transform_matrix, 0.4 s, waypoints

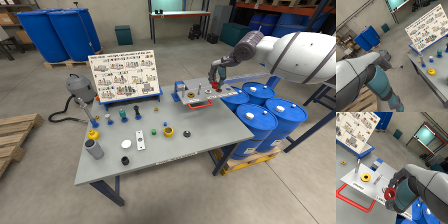R 772 -444 268, -2 -4 -100, 100 3 -2, 39, tips 22 25 153, 35 84 155, 9 84 154. L 635 544 435, 1 0 -100, -100 -1 -1, 119, tips 21 14 152, 30 -130 154, 6 -130 154. Base. Head -14 44. Camera 218 -20 649, 70 -18 -69, -24 -97 0
right matrix: -0.029 0.999 -0.016 0.772 0.999 0.028 -0.043 -0.444 -0.043 -0.018 -0.999 0.268; gripper: 0.039; thumb: 0.022 0.025 0.153; index: 0.035 0.084 0.155; middle: 0.009 0.084 0.154
left matrix: 0.006 -1.000 0.008 0.635 -1.000 -0.006 -0.003 0.544 0.003 -0.008 -1.000 0.435; gripper: 0.119; thumb: 0.021 0.014 0.152; index: 0.030 -0.130 0.154; middle: 0.006 -0.130 0.154
base: 0.000 0.000 0.000
head: -0.246 0.766

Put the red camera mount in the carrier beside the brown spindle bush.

right matrix: -0.028 0.999 -0.019 0.822 0.999 0.028 -0.041 -0.579 -0.040 -0.020 -0.999 0.232; gripper: 0.024; thumb: 0.024 0.047 0.148; index: 0.033 0.071 0.152; middle: 0.008 0.075 0.151
left matrix: 0.006 -1.000 0.006 0.635 -1.000 -0.006 -0.003 0.544 0.003 -0.006 -1.000 0.433; thumb: 0.021 0.013 0.152
